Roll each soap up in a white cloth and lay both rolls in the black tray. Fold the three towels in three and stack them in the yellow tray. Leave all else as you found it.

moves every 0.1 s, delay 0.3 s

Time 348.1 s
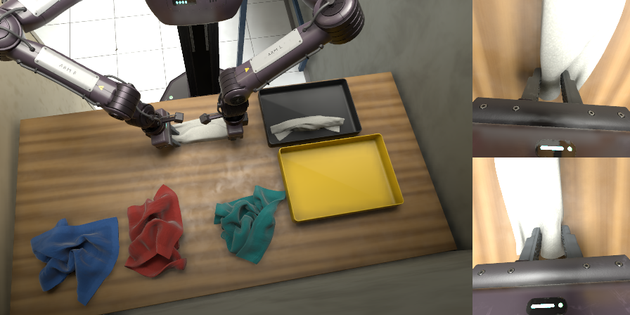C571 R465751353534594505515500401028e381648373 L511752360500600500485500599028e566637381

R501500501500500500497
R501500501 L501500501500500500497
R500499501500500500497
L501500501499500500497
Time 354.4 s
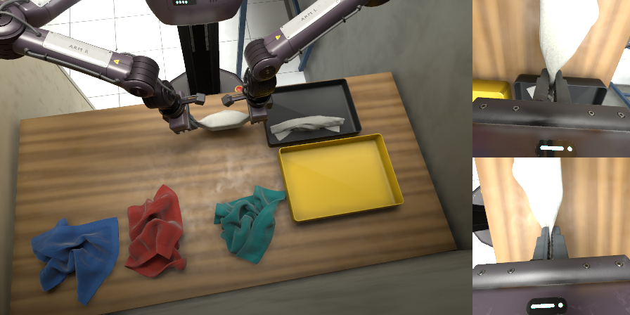C571 R483731357533594505515500401004e391639368 L529731364500600500485500599007e584624397

R533497512e532500490 L533497511e523509528
R533498512e533501492 L534499512e523514529
R533499512e534502493 L534499513e520513530
R534499512e533503494 L534499513
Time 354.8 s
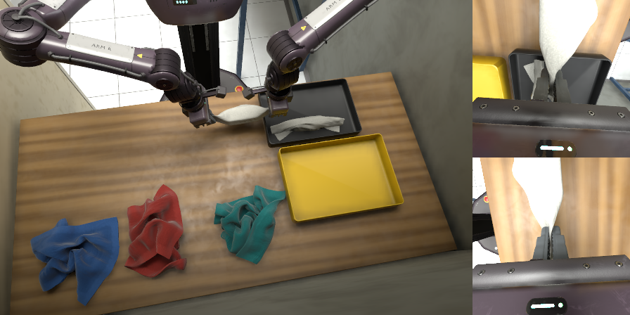C571 R499728362534594505515500401004e407637361 L545728369500600500485500599007e598628412

R533499512e536502497 L534499512
R533499512 L533499512
R533499512 L533499512
R532499512 L534499512
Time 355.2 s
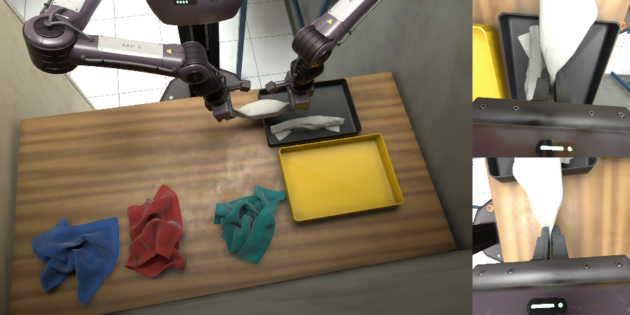C571 R513728366533594505515500401004e419638359 L559728373500600500485500599007e605632423

R533499512 L534499512
R532500511 L532500511
R530501510e532503507 L530501511
R526503509e529502508 L527503509
